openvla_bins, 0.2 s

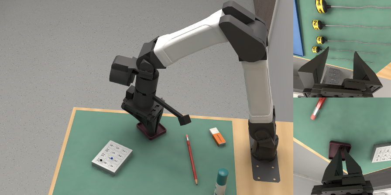R 20 92 1362, -11 70 70, -50 57 -65, 10. L -67 439 834, -3 72 70, 2 70 -72, 75. Camera 1797, 1 -74 -67

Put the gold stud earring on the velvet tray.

128 127 127 128 127 128 34 128 128 128 128 128 128 255
